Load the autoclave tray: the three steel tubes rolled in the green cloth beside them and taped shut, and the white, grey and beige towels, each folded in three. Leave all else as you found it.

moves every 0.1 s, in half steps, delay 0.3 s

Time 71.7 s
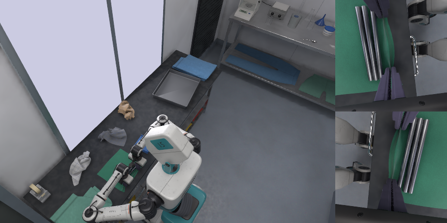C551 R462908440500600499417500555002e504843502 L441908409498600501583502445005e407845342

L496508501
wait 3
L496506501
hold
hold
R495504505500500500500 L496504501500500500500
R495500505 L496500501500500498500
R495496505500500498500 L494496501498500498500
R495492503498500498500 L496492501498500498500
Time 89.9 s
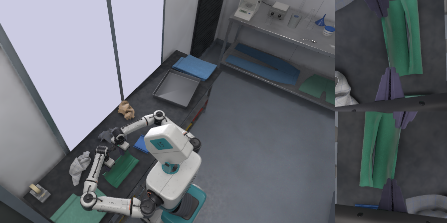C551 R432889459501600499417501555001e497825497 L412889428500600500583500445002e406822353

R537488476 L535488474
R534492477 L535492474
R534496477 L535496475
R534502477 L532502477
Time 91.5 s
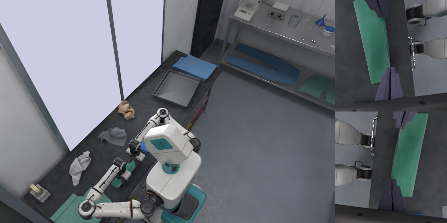C551 R460895441501600499417501555001e503825503 L439894410501600500583499445002e406823342

R514528492 L512528490
R511524494 L509522493
R509518495 L507518493
hold
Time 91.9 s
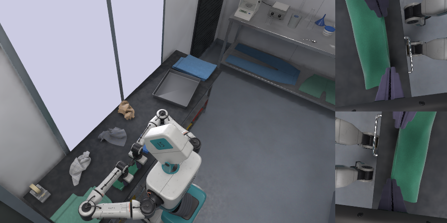C551 R464901438501600499417501555001e503829503 L443901407501600500583499445002e405826342

R502504500 L500504498
hold
hold
R502502498 L502502498
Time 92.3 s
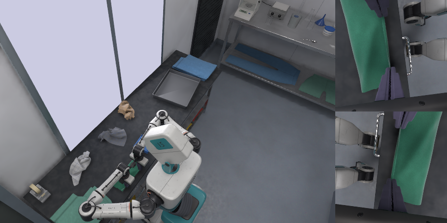C551 R465904438501600499417502555001e503831503 L444904406501600500583499445002e405828342

R507504497502500500500 L505502495
R509504495 L507504493
R509502493 L510504491
R511504494 L512504492
R514504492 L512504492
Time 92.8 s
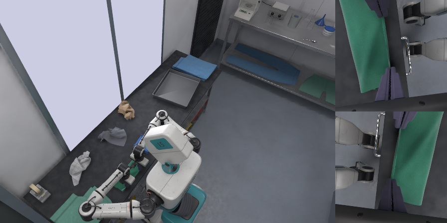C551 R466904437501600499417501555001e503831503 L445904406501600500583499445002e405828342

R514504492502498500500 L512504492500500502500
R512504492 L512504490
R511504494 L510502491
R509502493 L509502493
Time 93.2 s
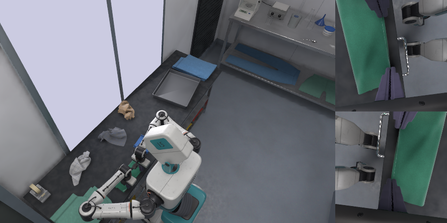C551 R468905435500600500416501555001e502831502 L447905404500600500583500445002e405829342

R507502495 L507502493
R507502497 L505502495
hold
hold
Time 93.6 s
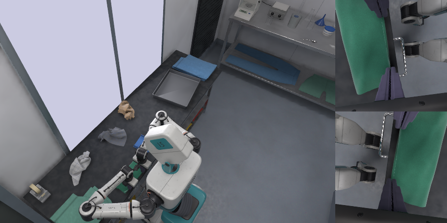C551 R470905434500600500416500554001e502832502 L450905403500600500583500445002e405829343

hold
R502500500502500500514 L500500498500500500514
R502500498502500500515 L503500496
R502498498 L503498496
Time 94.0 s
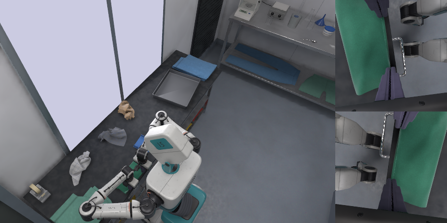C551 R471906434500600500416500554001e502832502 L450905402500600500583500445002e405830343

R502498498500500500523 L502498498500500500515
R502498498 L502498500
R502496498 L502496500
R500492500 L502492500
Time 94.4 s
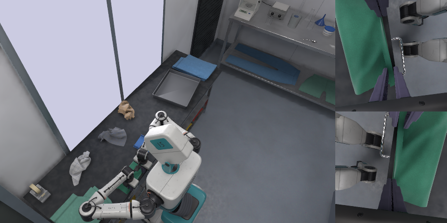C551 R471905433500600501416499554011e501832501 L451905402500600500583500445024e405830342

R498486500 L500486500
R498480502 L498480502
R496476501 L497478504
R495480503 L495480503
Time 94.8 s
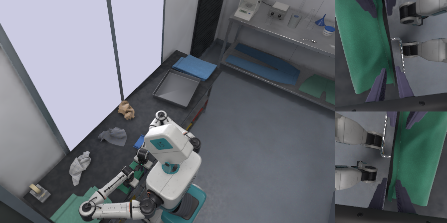C551 R472904433500600501416499554024e501831502 L451904401500600500583500445025e405829342

R493486505 L493484505
R489492506 L488492508
R484498509 L484500509
R479502515 L479502515
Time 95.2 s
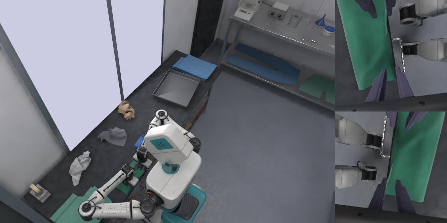C551 R471900434500600501416499555024e502829502 L450899402500600500583500445025e405827342

R475504518 L477502516
R477502514 L479502515e501494504
R484502511 L482502511
R491500507 L489500506
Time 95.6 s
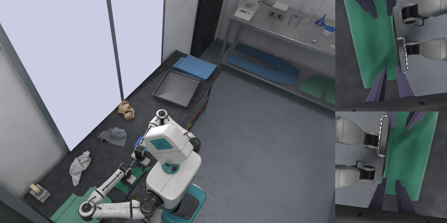C551 R467899436500600501416500554024e502828502 L446899405500600500583500445025e405826342

hold
R500500500 L500500502
hold
R498500500500500500508 L498500500
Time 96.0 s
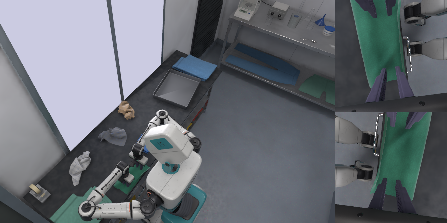C551 R464899438500600501416500554024e502829502 L443899407500600500583500445025e405826342

R487500494 L488496490
R471498489500500500517 L475492481
R460498485 L464490476
R454498482500500500525 L458490471
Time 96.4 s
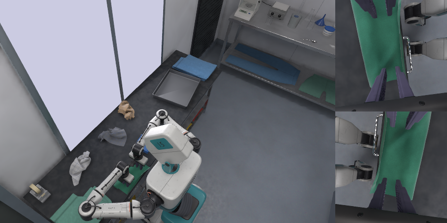C551 R464899438500600501416499554024e502829502 L443899407500600500583500445025e405826342

R448498481e469494470 L455488468
R448498481500500500509e469494468 L453486468
R452498484e472498471 L452488472
R458498485500502502508e478500474 L454488474
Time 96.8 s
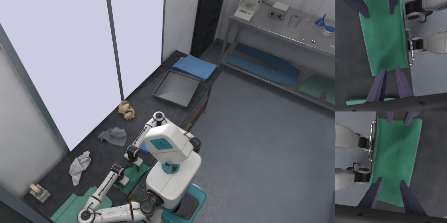C551 R455899434501600501416500554049e497829497 L435897401500600500583500445025e407825332

R467498488 L459488481
R479500492500500502500 L464490488
R489506496 L468494497
R496512499 L469494503
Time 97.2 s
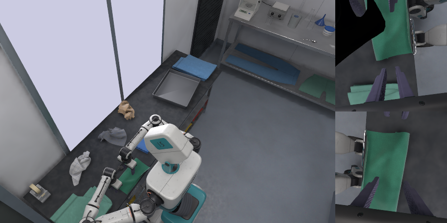C551 R445899431501600501417500555066e491828490 L425894394500600500583500445025e410824321

R500518500 L468494507
R500522502 L468494509
R500522502 L468496511
R500522500 L470496511
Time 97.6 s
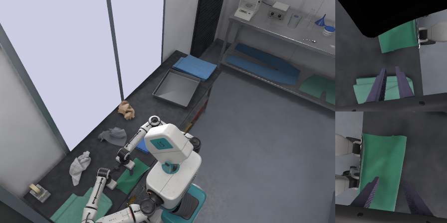C551 R443900430500600501416500555066e490829488 L417893394500600500583500445025e411824319

R500518500 L470496511
R500512500 L471498513
R500510500 L474498512
R500508500 L476496510
